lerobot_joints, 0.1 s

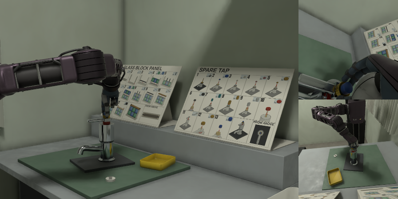R joints 103 41 -102 88 110 -52 -16, 557 -86 998, -1 0 -100, 51 86 -1, 23, tips 12 22 104, 20 57 105, 5 57 105, -8 35 48, -18 34 44. Torso joints 623. Camera -186 -1143 1202, 67 74 -11, 74 -67 1
{"j1.pos": 103.4, "j2.pos": 40.7, "j3.pos": -102.1, "j4.pos": 88.5, "j5.pos": 109.9, "j6.pos": -51.6, "j7.pos": -16.4, "grip.pos": 28, "thumb_x.pos": 12.3, "thumb_y.pos": 21.6, "thumb_z.pos": 104.0, "index_x.pos": 20.2, "index_y.pos": 57.0, "index_z.pos": 105.1, "middle_x.pos": 4.5, "middle_y.pos": 57.2, "middle_z.pos": 105.1, "ring_x.pos": -7.9, "ring_y.pos": 34.5, "ring_z.pos": 48.0, "little_x.pos": -18.3, "little_y.pos": 33.6, "little_z.pos": 44.1, "t1.pos": 622.5}

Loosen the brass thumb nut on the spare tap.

{"j1.pos": 110.8, "j2.pos": 40.4, "j3.pos": -111.3, "j4.pos": 98.4, "j5.pos": 89.6, "j6.pos": -46.5, "j7.pos": 25.7, "grip.pos": 35, "thumb_x.pos": 12.6, "thumb_y.pos": 20.2, "thumb_z.pos": 104.0, "index_x.pos": 20.1, "index_y.pos": 59.1, "index_z.pos": 105.3, "middle_x.pos": 4.5, "middle_y.pos": 59.3, "middle_z.pos": 105.1, "ring_x.pos": -8.0, "ring_y.pos": 34.6, "ring_z.pos": 47.8, "little_x.pos": -17.7, "little_y.pos": 33.8, "little_z.pos": 44.0, "t1.pos": 622.5}
